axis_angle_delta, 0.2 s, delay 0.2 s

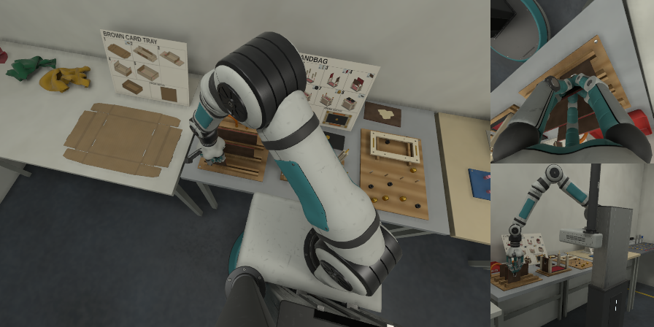R 339 416 104, 0 0 -100, 100 3 0, 7, tips 0 -7 145, 11 -4 149, 8 12 146, -8 12 146, -12 -4 147. Base. Camera -2 204 937, 38 9 -92, 24 -97 0

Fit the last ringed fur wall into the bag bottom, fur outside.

position: 0.0 0.0 0.6; gripper: 0.0; thumb: 0.1 1.3 -0.8; index: -2.0 0.6 -1.3; middle: -1.0 -1.6 -1.1; ring: 0.9 -1.5 -1.0; little: 2.0 0.7 -1.3
